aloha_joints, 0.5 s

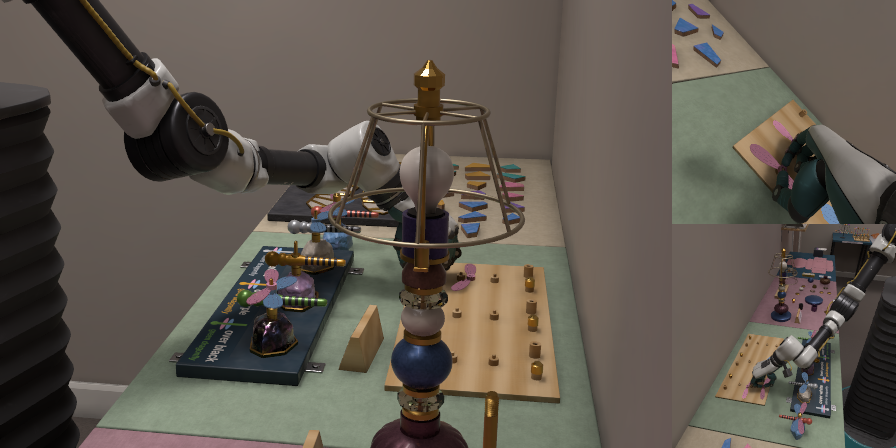R joints 24 19 51 -15 -55 62, 507 -496 14, -1 0 -100, 50 -86 0, 1, tips 18 34 106, 19 57 109, 7 44 67, -10 40 59, -21 39 54. Torso joints 418. Base. Camera -776 -941 526, 86 40 -30, 42 -91 0
[0.423, 0.331, 0.887, -0.269, -0.957, 1.079, 0.01, 0.018, 0.034, 0.106, 0.019, 0.057, 0.109, 0.007, 0.044, 0.067, -0.010, 0.040, 0.059, -0.021, 0.039, 0.054, 0.418, 0.000, 0.000, 0.000]

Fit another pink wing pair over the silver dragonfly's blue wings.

[0.392, 0.353, 1.039, -0.225, -1.075, 1.039, 0.00, 0.017, 0.038, 0.104, 0.020, 0.051, 0.106, 0.007, 0.044, 0.063, -0.010, 0.041, 0.057, -0.021, 0.041, 0.051, 0.418, 0.000, 0.000, 0.000]
